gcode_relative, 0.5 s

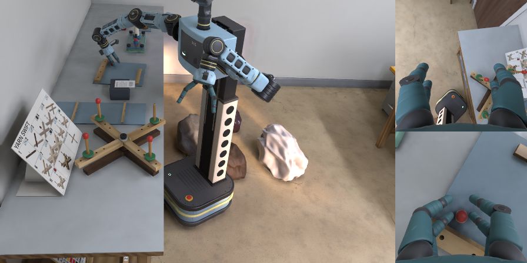R 239 -690 34, -42 2 -91, 6 100 0, 27, tips 19 -21 131, 19 22 131, -19 22 131, -19 -23 131. L 402 470 436, 42 24 -88, 73 -67 16, 112, tips 19 66 131, 19 -66 131, -19 -66 131, -19 66 131. Base. Camera 1086 1384 1196, -48 -63 -61, -83 56 7

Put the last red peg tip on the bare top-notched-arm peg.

T1 G91 G1 X0.0 Y0.1 Z-1.0 A0.0 B0.0 C0.0 S7.4
T1 M100 (thumb) 0.0 9.9 0.0
T1 M100 (index) 0.0 -8.8 0.0
T1 M100 (middle) 0.0 -5.9 0.0
T1 M100 (ring) 0.0 3.9 0.1
